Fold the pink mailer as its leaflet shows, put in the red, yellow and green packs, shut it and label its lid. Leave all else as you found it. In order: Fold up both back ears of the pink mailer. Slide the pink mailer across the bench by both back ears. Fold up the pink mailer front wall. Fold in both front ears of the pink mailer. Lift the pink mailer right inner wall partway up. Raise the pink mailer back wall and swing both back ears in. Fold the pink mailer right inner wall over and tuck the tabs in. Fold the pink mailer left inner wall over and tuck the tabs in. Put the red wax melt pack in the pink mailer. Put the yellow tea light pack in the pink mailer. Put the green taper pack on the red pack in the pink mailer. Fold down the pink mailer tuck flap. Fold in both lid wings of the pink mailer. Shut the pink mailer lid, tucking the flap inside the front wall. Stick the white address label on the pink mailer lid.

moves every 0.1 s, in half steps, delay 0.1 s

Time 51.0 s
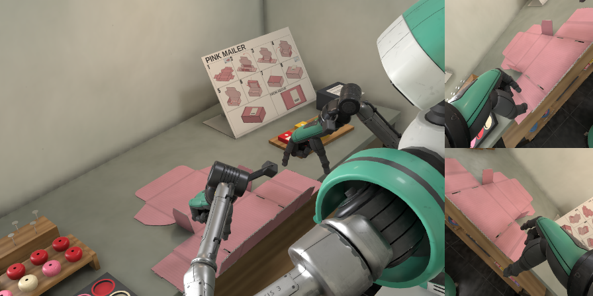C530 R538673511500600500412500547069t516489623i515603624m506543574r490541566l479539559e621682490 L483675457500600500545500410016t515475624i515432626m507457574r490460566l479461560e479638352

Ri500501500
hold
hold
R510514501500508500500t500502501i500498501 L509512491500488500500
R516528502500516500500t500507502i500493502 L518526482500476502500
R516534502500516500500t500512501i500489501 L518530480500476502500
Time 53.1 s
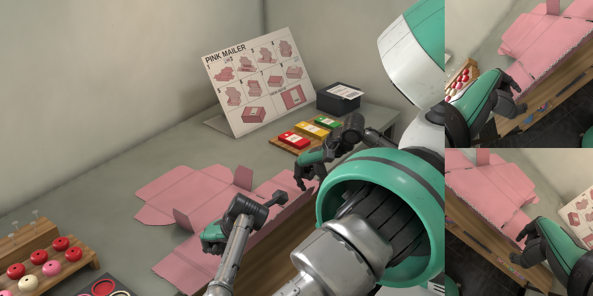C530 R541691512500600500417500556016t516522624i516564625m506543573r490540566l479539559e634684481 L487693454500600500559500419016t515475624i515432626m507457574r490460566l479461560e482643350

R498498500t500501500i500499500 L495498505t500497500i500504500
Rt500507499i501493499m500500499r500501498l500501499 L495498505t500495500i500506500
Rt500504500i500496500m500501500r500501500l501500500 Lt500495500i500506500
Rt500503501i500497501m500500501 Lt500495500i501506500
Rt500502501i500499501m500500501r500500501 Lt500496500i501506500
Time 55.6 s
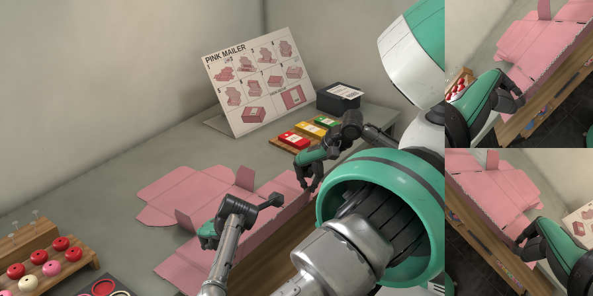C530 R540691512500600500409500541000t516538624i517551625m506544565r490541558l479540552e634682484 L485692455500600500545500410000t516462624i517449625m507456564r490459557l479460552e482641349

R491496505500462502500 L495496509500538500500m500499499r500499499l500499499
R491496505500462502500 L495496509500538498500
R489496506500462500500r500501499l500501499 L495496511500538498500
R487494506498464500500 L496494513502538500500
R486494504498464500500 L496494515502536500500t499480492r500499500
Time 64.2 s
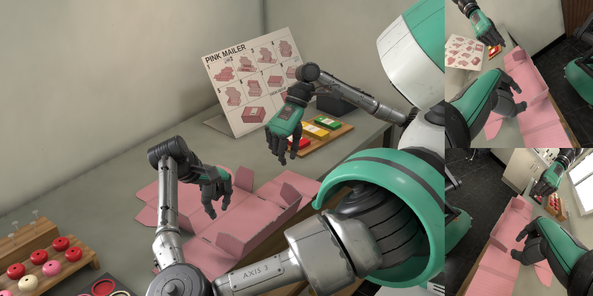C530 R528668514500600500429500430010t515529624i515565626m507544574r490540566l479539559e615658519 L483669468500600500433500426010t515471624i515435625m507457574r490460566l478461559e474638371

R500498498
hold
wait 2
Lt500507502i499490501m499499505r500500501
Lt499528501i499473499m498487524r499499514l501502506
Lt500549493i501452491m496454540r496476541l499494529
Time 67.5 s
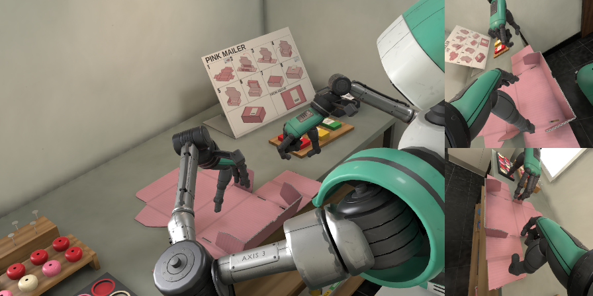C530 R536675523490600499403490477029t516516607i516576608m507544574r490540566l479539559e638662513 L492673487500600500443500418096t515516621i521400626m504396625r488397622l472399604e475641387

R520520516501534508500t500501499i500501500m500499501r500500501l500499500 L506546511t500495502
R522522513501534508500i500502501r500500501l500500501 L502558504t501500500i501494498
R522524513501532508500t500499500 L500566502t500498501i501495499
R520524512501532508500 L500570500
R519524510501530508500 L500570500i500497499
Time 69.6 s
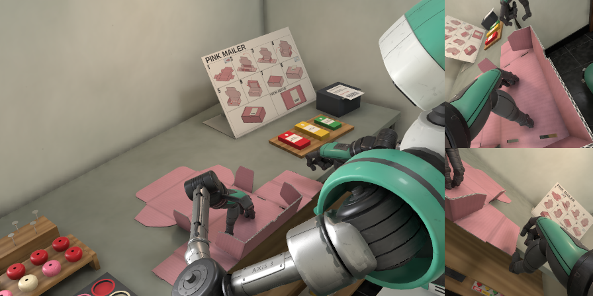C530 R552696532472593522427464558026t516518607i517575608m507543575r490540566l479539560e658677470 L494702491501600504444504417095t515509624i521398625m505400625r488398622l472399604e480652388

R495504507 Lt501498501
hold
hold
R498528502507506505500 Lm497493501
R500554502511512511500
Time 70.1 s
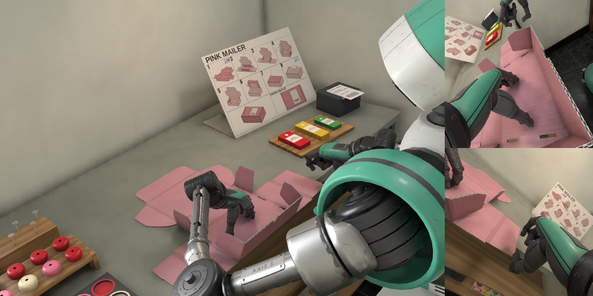C530 R552696532472593522427464558026t516518607i517575608m507543575r490540566l479539560e657677470 L494702491501600504444504417094t515508624i521398625m505400626r488398622l472399604e480652387

R496558502512514513500
R489544509509510511500 Lm497492501
R481526521507506507500
R473508528
R475492525498500498500
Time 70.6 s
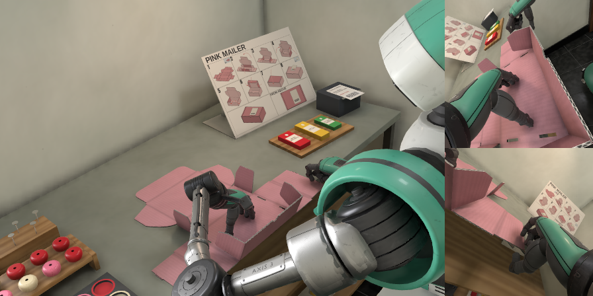C530 R550707534466588533436452561026t516518607i517575608m507543575r490540566l479539560e652681457 L494702491501600504444504417094t515508624i521398625m504399626r488398622l472399604e480652387

R484480516493496495500
R489462507491488493500
R488448502491480489500 Lt502499500m497492500
R485444494493474489500
R482448488493468491500 Lm497491500
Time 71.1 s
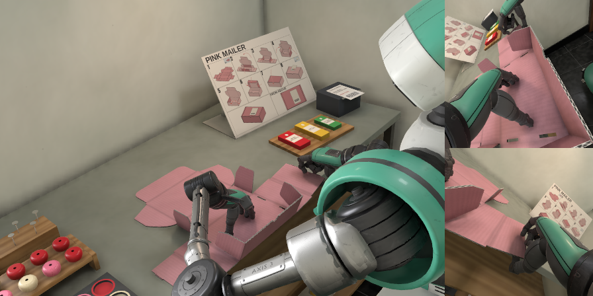C530 R546701536467590528432457559026t516518607i517575608m507543575r490540566l479539560e652680470 L494702491501600504444504417094t515508624i521398625m504399626r488398622l472399604e480652387

R480452486493464491500
R478456485493464491500
R478462483495464491500t500501499
R478468483495464491500
R478472483495464493500
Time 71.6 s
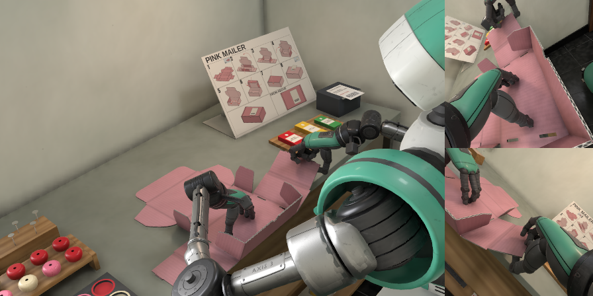C530 R541687531470595513412468535026t516518607i517575608m507543575r490540566l479539560e655671492 L494702491501600504444504417094t515508624i521398625m504399625r488398622l472399604e480652387

R475474481495464493500 Lt502499501
R475474479497464492500 Lm497490501
R473474477499464492500
R473476475499462492500
R470478474497462492500t501500500 Lm497490500
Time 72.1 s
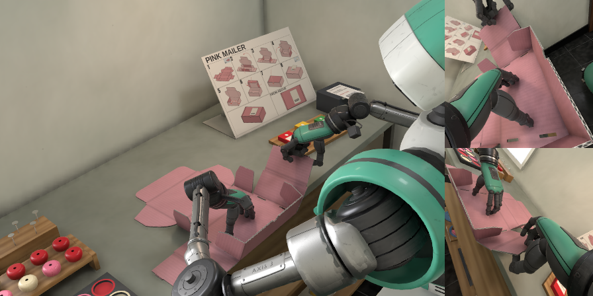C530 R536680524475597502403475505025t516519606i517575608m507543575r490540566l479539560e650663506 L494702491501600504444504417094t515508624i521398625m504399626r488398622l472399604e480652387

R468480472499464492500 Lt502500500
R466482470499464492500 Lm497490500
R463484466501466494500
R461486463501466494500 Lm497489499
R456490457501468494500t499500500
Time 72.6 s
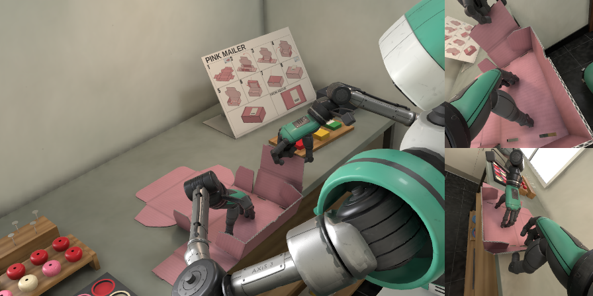C530 R529674515483598496405482473026t517518607i517575608m507543575r490540566l479539560e636662514 L493702491501600504444504417094t515508624i521398625m504399626r488398622l472399604e480652387

R454492458499470494500
R468494474499482496500 Lm498492500
R487498492t500501499 Lm499494501
Rt500501499 Lt500497501i500501500m500494500
Lt500492502i500504501m501501500
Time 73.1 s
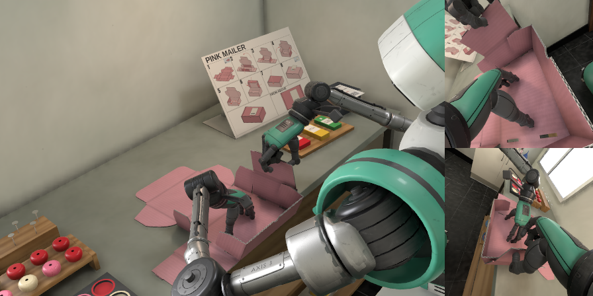C530 R521672507488599494412486455026t516518606i517575608m507543575r490540566l479539560e623662516 L493702491501600503444503417096t516509624i521398625m503391624r488398622l472399604e480652388

R499502504500500500500t501500500 Lt500486503i500507502m501505501
Lt500481503i500509502m501507501
Lt500477503i499511502m501508502
Lt500476503m501509502
hold
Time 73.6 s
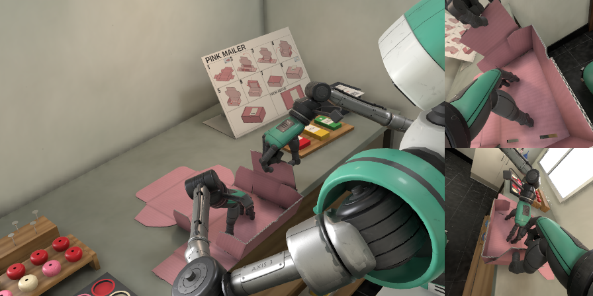C530 R521672507488599494412486455025t517519606i517575608m507543575r490540566l479539560e623662516 L494702491500600502444502417096t515507625i521400626m503390623r488398622l472399604e480652388

hold
Lt501481502
hold
Lt501484502i500508502m501506501
Lt501485502
hold
Lt501484502
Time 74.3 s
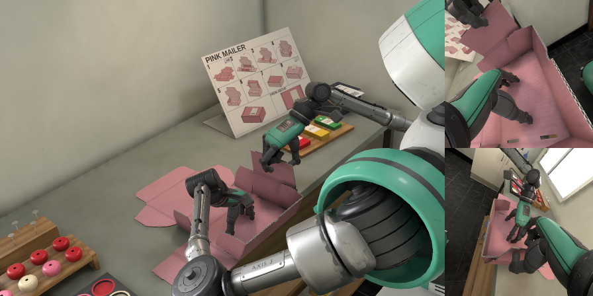C530 R521672507488599494412486455025t517519606i517575608m507543575r490540566l479539560e623662516 L494702491500600501444501417091t515503626i521401626m503392624r488398622l472399604e480651389

R501502506 Lt501481502i500509502m501506502
R524508527500494500500
R547516548500488500500 Lm501507502
R558526561498486500500
R554528562498484502500t500500501
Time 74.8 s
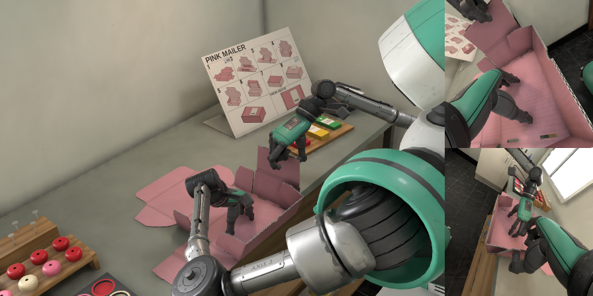C530 R528674513488599493415486450025t517519606i517575608m507543575r490540566l479539560e627661516 L494702491500600501444501417090t515502626i521403627m503392624r488398622l472399604e480651389

R539504555498486500500
R522472548500490500500
R507440541500494498500
R498426534501496496500
R495446521
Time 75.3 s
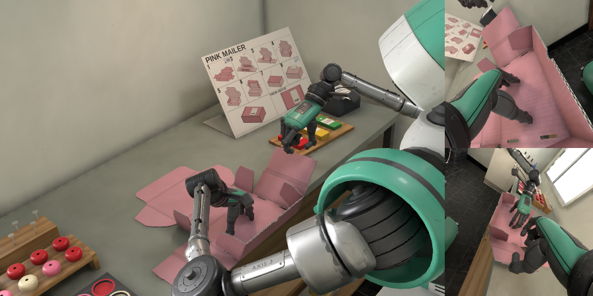C530 R536668525488599491420485442025t517518607i517575608m507543575r490540566l479539560e632657519 L494702491500600502444501417089t515502626i521403627m503392624r488398622l472399604e480651389

R495480509
R496500502
hold
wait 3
R496504501
hold
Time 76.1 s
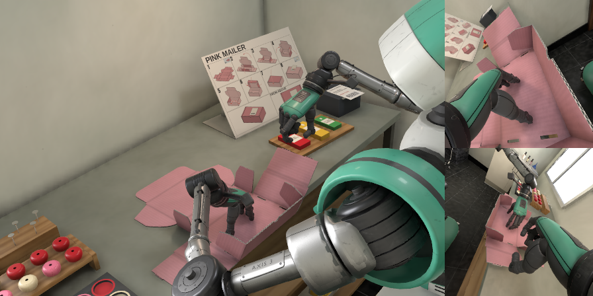C530 R536663527489599492420486442025t517518607i517575608m507543575r490540566l479539560e629654521 L494702491500600501444501417089t515502626i521403627m503392624r488398622l472399604e480651389

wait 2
Ri499501502
Rt500496508i498507510
Rt503485515i498519516
Rt498476515i500524513
Rt498475508i501518506
Rt500485502
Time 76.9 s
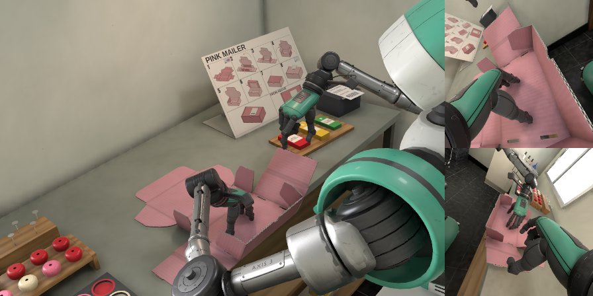C530 R536664527489599492420486442043t518509619i514590622m507543575r490540566l479539560e629654521 L494702491500600502444501417089t515502626i521403627m503392624r488398622l472399604e480651389

Rt499493499i500504499
hold
hold
R470500514500498500500t499505501i500493501
R441498526t500511501i500488501
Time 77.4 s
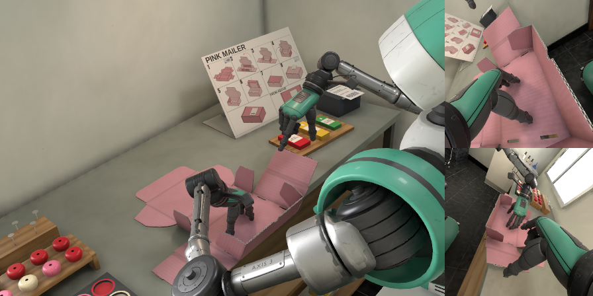C530 R536664527489599492420486442071t515488623i515605624m507543575r490540566l479539560e629654521 L494702491500600501444501417089t515502626i521403627m503392624r488398622l472399604e480651389

R425498530498498500500t500515501i500488501
R427498530500498500500t500513500i500489500
R429498529500496500500t500512500i500487500
R429498529t500513500i500488500
R433504527t500513500i500488500
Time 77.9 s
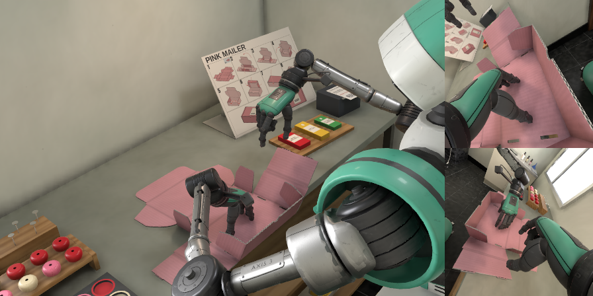C530 R519663533489599491421486440043t515507624i515586625m507543575r490540566l479539560e610651523 L494702491500600501444501417088t515501626i521403627m504393624r488398622l472399604e480651389

R439512526t500511500i500488500
R450526521t500509500i500495500
R460538517502498502500t500507500i500495500
R470550514t500502500i500497500
R475556511500500500500
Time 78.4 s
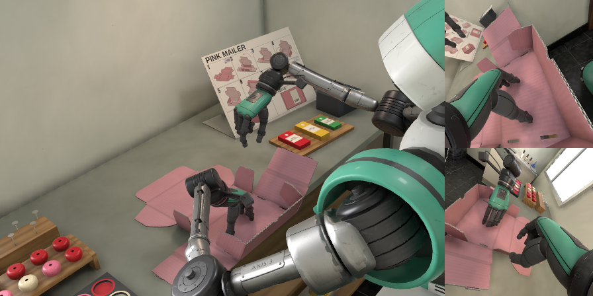C530 R506667539489599491422486439019t515523625i515572625m507543575r490540566l479539560e596647522 L494702491500600501444501417088t515501626i521403627m504393624r488398622l472399604e480651389

R481556509t500508498i501490498m500500498r500500498l500500498
R485552506t500503499i500496499m499500499r500500499l500500499
R488546502t499500500i500501500m499500500r499500500
R492542499t500497501i499505501r500500501l500500501
R492540501r500500501
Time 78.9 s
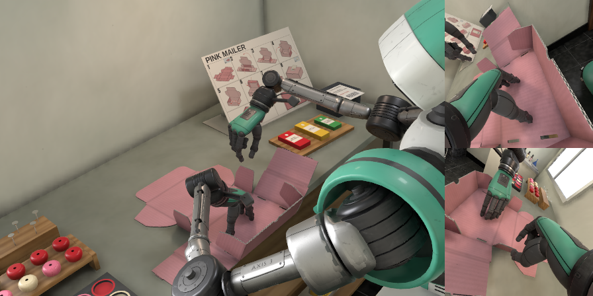C530 R501680540489599491422486439012t515527624i516565625m506543574r490540565l478539559e592649519 L494702491500600501444501417088t515501626i521404627m504393624r488398622l472399604e480651389

R492540501
R492540501
R494536499
R496524501
hold
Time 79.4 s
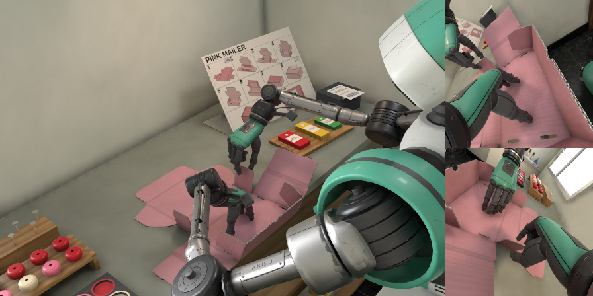C530 R500689540489599491422486439016t515525624i515568625m506543574r490540566l478539560e591651517 L494702491500600501444501417088t515501626i521404627m504393624r488398622l472399604e480651389

hold
hold
hold
R492500501500498500500
R488500500500496500500t500503500i500498500
R488500500t500506500i500495500
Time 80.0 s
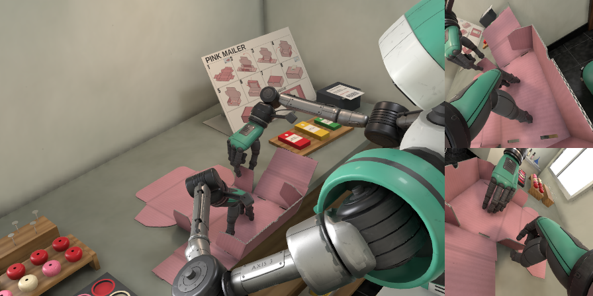C530 R500691539489599491422486439016t515525624i515568625m506543574r490540566l478539560e590651517 L494702491500600501444501417088t515501626i521404627m504393624r488398622l472399604e480651389

hold
Rt500505500i500495500
Rt500504500i500495500
Rt500504500i500495500
Rt500504500i501495500
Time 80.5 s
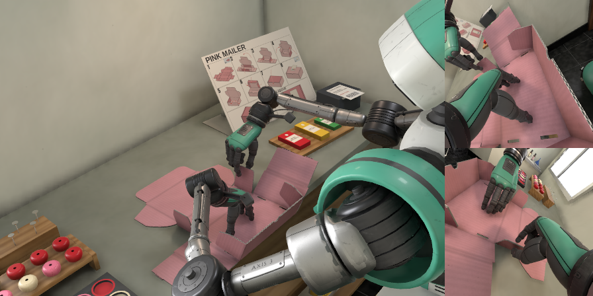C530 R498690539489599491423486438004t515533624i515561626m506543574r490540566l478539560e589650516 L494702491500600501444501417088t515501626i521404627m504393624r488398622l472399604e480651389

Rt500504500i501495500
Rt500504500i501495500
Rt499505500i500495500
Rt499505500i500495500
Rt500502500
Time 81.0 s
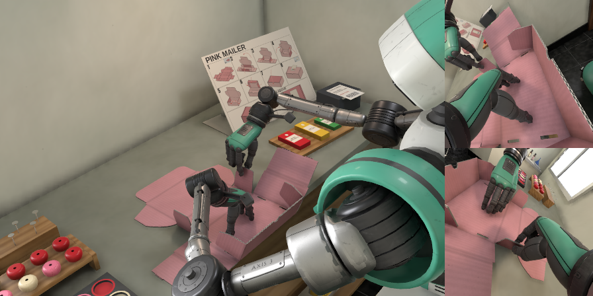C530 R498690539489599491423486438000t515538625i516554626m506543574r490540566l478539560e589650516 L494702491500600501444501417088t515501626i521404627m504393624r488398622l472399604e480651389

Rt501505498i501494498r500500499l501500499
Rt501510496i502490496m501500497r500500497l501500497
Rt501514494i502487494
Ri502488495m500500497r500500497l501500497
Ri502487495m500500497r500500497l501500498
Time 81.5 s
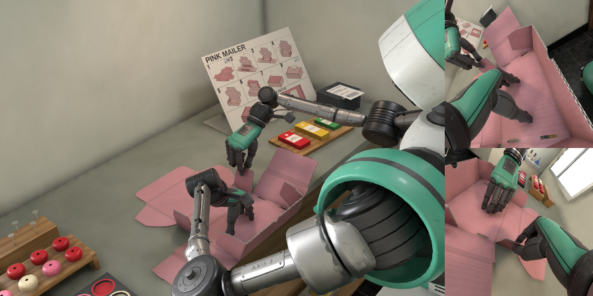C530 R498690539489599491423486438000t515540624i516553625m507543571r490540563l479539557e589650516 L494702491500600501444501417088t515501626i521404627m504393624r488398622l472399604e480651389

Rm500500497r500500497l500500498
Rm500500497r500500497l500500498
R500500500502500500500
R509492491506500501500t502513496m500500497r500501497l500501498
R521484477512500502500
R528484466514500502500m500500497l500501498
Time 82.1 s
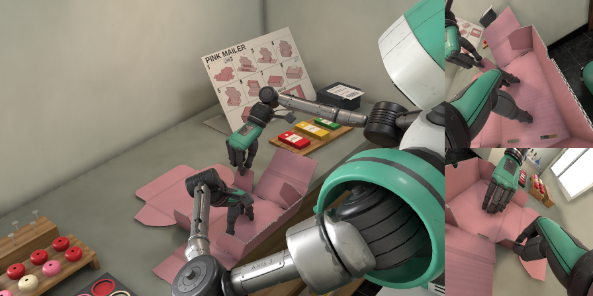C530 R499690538489599493423487437000t515540624i516553626m506543567r490540559l479540554e591652517 L494702491500600501444501417088t515501626i521404627m504393624r488398622l472399604e480651389

R529488460514498502500m500501498r499501498
R529496458514496502500
R529504456514494502500
R527514456514494502500m500501499r500502499l500501499
R527522458514496502500
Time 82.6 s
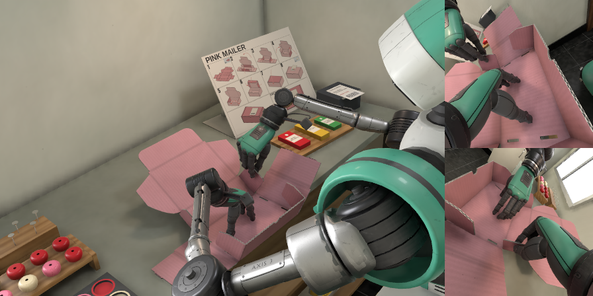C530 R506687530486599506424493435000t513540624i516553626m506544564r490541556l478541552e605659517 L494702491500600501444501417088t515501626i522404627m505392624r488398622l472399604e480651389

R528532464514498502500
R524538471514498500500
R514530482508500499500t505512496
hold
R498512502
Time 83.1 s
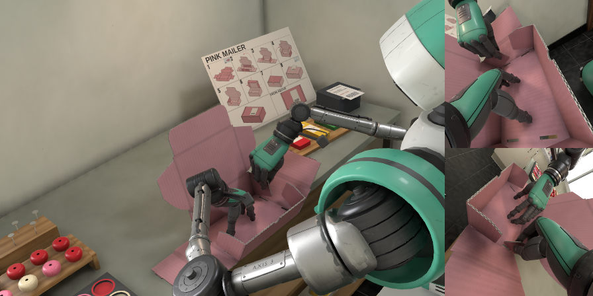C530 R513692521482596520426500433000t514540624i516553626m506545563r490543556l478542551e616663515 L494702491500600501444501417088t514501626i522404627m505392624r488398622l472399604e480651389

R498510502500498498500
hold
hold
R502516500
R505522495
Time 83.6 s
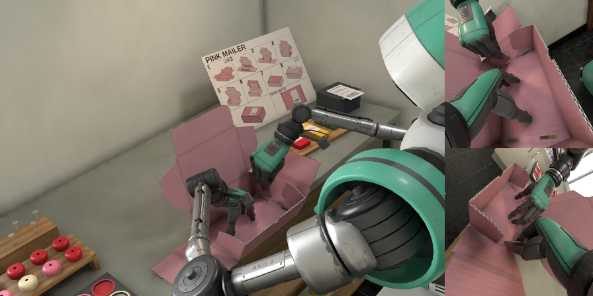C530 R513692521482596520426500433000t514540624i516553626m506545563r490543556l478542551e617663515 L494702491500600501444501417088t514501626i522404627m505392624r488398622l472399604e480651389

R504522498
R500514500
hold
hold
L497494490498494500500
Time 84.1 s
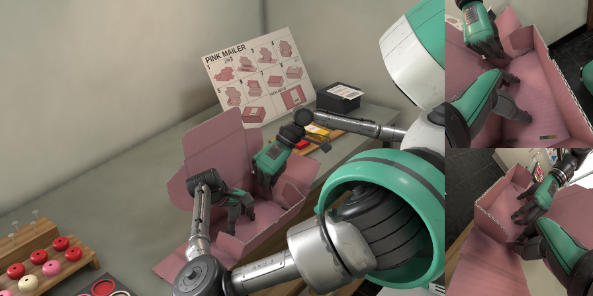C530 R514694520482596520426500433000t515540624i516553626m506545563r490543556l478542551e618664515 L494702491500600501444501417088t514501626i522404627m505392624r488398622l472399604e480651389

L496458486496490501500
L499426490500488500500t501489501
L501414492500488500500t500524496i500486497m500497500r500497500l500497498
L503432490500490498500t500532493i500480493m500491497r500491498l501496497
L499452490498490496500t500533490i500477491m500486494r500487494l501491494
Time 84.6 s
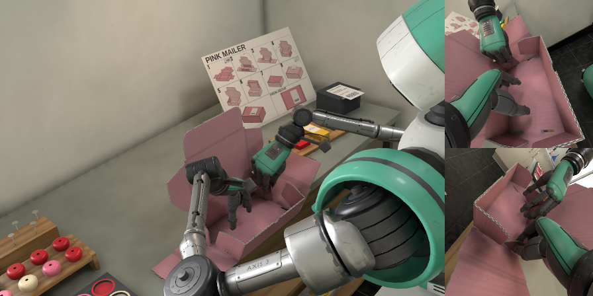C530 R514694520482596520426500432000t515540624i516553626m506545563r490543556l478542551e618664515 L494690489500600500450500413071t515489628i521407628m504398626r488397622l472399604e477647385

L497464490497486492500t500523490i500482491m500484491r500485491l500486490
L494468487496480488500t499519489i500480486m500483488r500486490l498483487
L491470481496474484500t497515489i500481485r500486489l496484485
L491474479496470482500t500509492m500490492r500489492l497489489
L489478477496468482500t501505495r500494495
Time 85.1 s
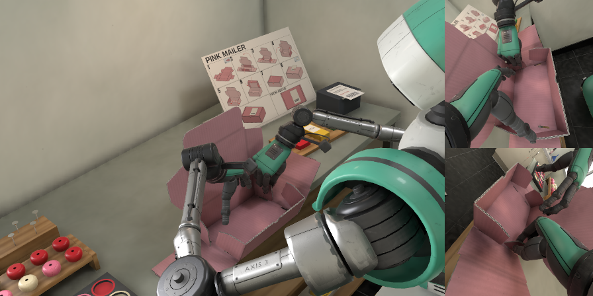C530 R514694520482596520426500432000t515540624i516553626m506545563r490543556l478542551e618664515 L493679485508600499464502407096t514532612i521376613m504375612r487375610l472382592e476644381

L489482477495470480500t501502497l499496495e495488464
L489488481498472482500l499497496
L492492483498474484500
L492494485498476484500
L490496487500476484500
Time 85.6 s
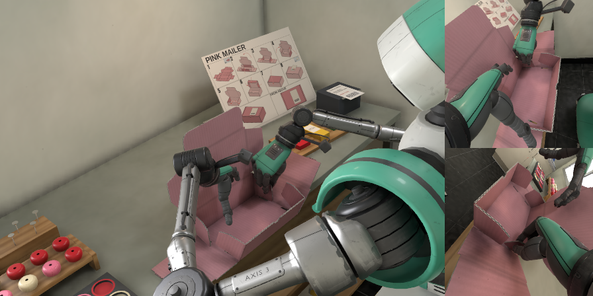C530 R514694520482596520426500432000t515540624i516553626m506545563r490543556l478542551e618664515 L492675480523597500488503401096t515536606i521370607m504369608r487369605l470377586e475642372

L490498487500474484500
L490502487500474484500
L490502487502472484500
L491506489504472483500
L491506489504472483500
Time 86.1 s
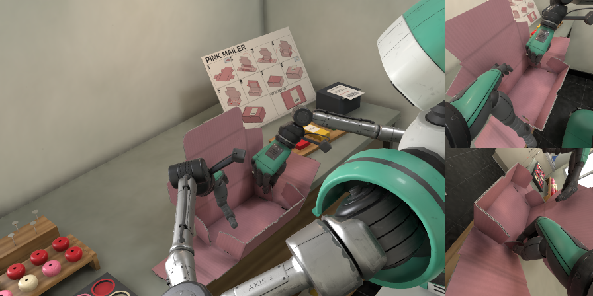C530 R514694520482596520426500432000t515540624i516553626m506545563r490543556l478542551e618664515 L490674476537592508514503401096t515536606i521370607m504369608r487369605l470377586e476642364

L491508489504470483500
L493512489506470483500
L491514491506470483500
L491514493506470483500
Rt504513495 L491514493506470483500
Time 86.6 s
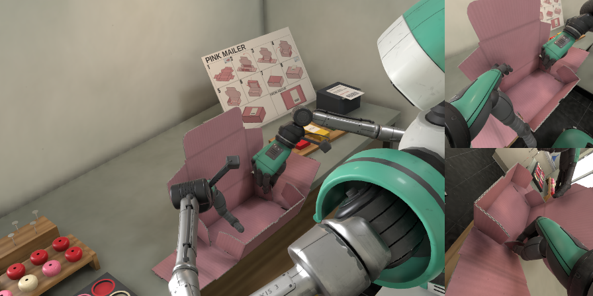C530 R514694520482596520426500432000t515540624i516553626m506545563r490543556l478542551e618664515 L488676474547585524541503409096t515536606i521370607m504369608r487369605l470377586e479641355

L493514493506472483500
L493514493506472485500
L493514493506472485500
L493514495506472485500
L493514495506472485500
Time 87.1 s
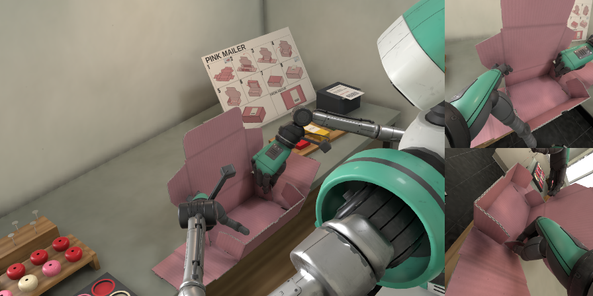C530 R514694520482596520426500432000t515540624i516553626m506545563r490543556l478542551e618664515 L486679472550576541563500422096t515536606i521370607m504369608r487369605l470377586e481640348

L493514495506474485500
L498508496505484491500
hold
L498500500500498500500
hold
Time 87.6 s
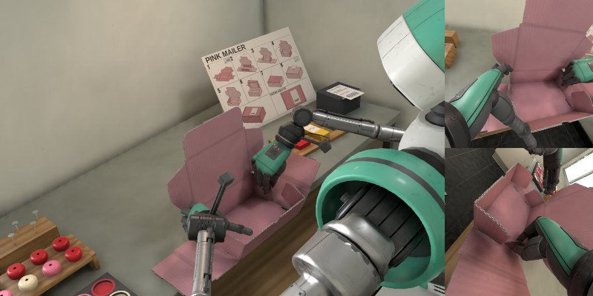C530 R514694520482596520426500432000t515540624i516553626m506545563r490543556l478542551e618664515 L485681471549569553575497434096t515536606i521370607m504369608r487369605l470377586e484640345

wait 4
L498502502
hold
hold
hold
L498518500
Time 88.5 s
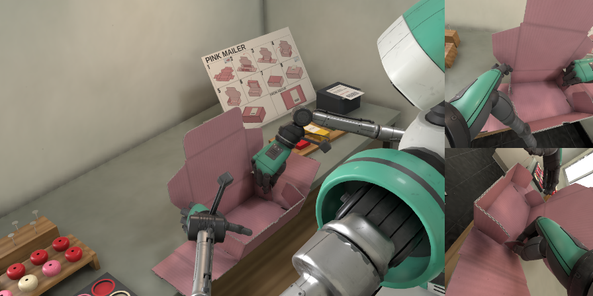C530 R514694520482596520426500432000t515540624i516553626m506545563r490543556l478542551e618664515 L484681472549569553576497435096t515536606i521370607m504369608r487369605l470377586e484641345

L498534500
L500536502
L505524507
L510516515
L514510518
